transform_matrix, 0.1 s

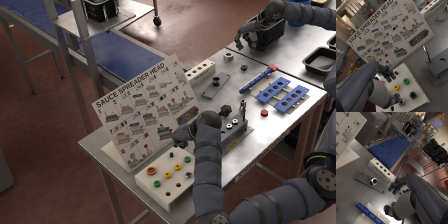R 540 -340 227, 0 0 -100, 100 -9 0, 35, tips 15 22 125, 23 72 126, 6 72 125, -10 40 66, -21 39 60. L 489 209 153, 0 0 -100, -97 22 -1, 36, tips 14 -21 124, 24 -72 126, 6 -72 125, -10 -40 66, -21 -40 59. Base. Camera 6 916 1070, 47 -59 -66, -83 -55 -9
right matrix: 0.086 0.996 0.002 0.540 0.996 -0.086 0.000 -0.340 0.000 0.002 -1.000 0.227; gripper: 0.035; thumb: 0.015 0.022 0.125; index: 0.023 0.072 0.126; middle: 0.006 0.072 0.125; ring: -0.010 0.040 0.066; little: -0.021 0.039 0.060
left matrix: -0.224 -0.975 0.005 0.489 -0.975 0.224 -0.004 0.209 0.003 -0.005 -1.000 0.153; gripper: 0.036; thumb: 0.014 -0.021 0.124; index: 0.024 -0.072 0.126; middle: 0.006 -0.072 0.125; ring: -0.010 -0.040 0.066; little: -0.021 -0.040 0.059
base: 0.000 0.000 0.000

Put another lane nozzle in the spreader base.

right matrix: 0.086 0.996 0.002 0.540 0.996 -0.086 -0.001 -0.340 -0.001 0.003 -1.000 0.227; gripper: 0.036; index: 0.023 0.073 0.126; ring: -0.010 0.040 0.065
left matrix: -0.223 -0.975 0.004 0.480 -0.975 0.223 -0.001 0.241 0.000 -0.004 -1.000 0.118; gripper: 0.035; thumb: 0.015 -0.021 0.124
